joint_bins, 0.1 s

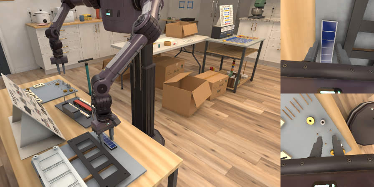R joints 51 90 -95 105 -46 -11 47, 288 -454 117, 0 0 -100, -82 58 0, 23. L joints 67 35 -115 60 -47 1 22, 498 298 23, 0 0 -100, 99 -13 0, 42. Torso joints 851. Base. Camera 913 873 618, -67 -59 -46, -66 76 -1

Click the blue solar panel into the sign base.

128 128 128 128 128 128 128 54 128 128 128 128 128 128 128 4 128 128 128 128
